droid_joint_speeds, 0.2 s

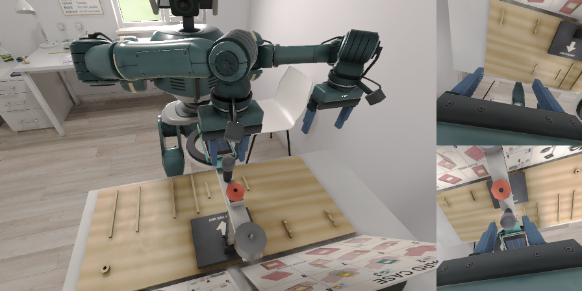R joints 112 4 -93 59 -71 99 57, 519 8 346, 1 0 -100, 0 -100 0, 50. L joints 107 61 -85 102 102 -107 43, 433 308 317, 0 0 -100, -1 -100 0, 96. Torso joints 367. Base. Camera 815 -89 659, -72 18 -67, 23 97 1

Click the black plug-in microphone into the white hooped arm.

[0.18, 0.34, 0.08, 0.16, 0.08, 0.22, -0.12, 0.55, 0.00, -0.01, 0.00, 0.00, 0.00, 0.00, 0.01, 0.13, 0.000, 0.000, 0.000, 0.00]
